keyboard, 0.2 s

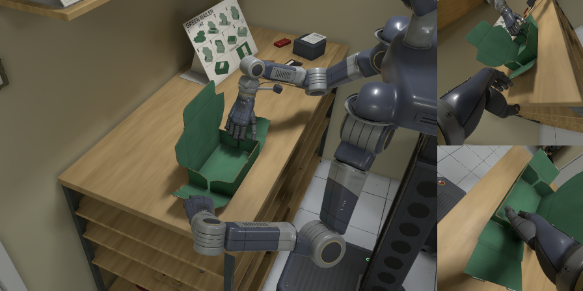R 104 877 1145, 13 95 29, -44 32 -84, 0, tips 64 95 80, 23 80 105, 5 84 111, -13 78 106, -32 69 91. L -51 872 729, -24 92 32, -1 33 -94, 48, tips 15 -15 125, 21 -78 126, 4 -78 125, -12 -79 122, -28 -81 109. Base. Camera 1762, 0 64 77, 100 0 0

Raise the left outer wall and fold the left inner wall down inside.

L> d2 f19 w7 i3 q1 l1
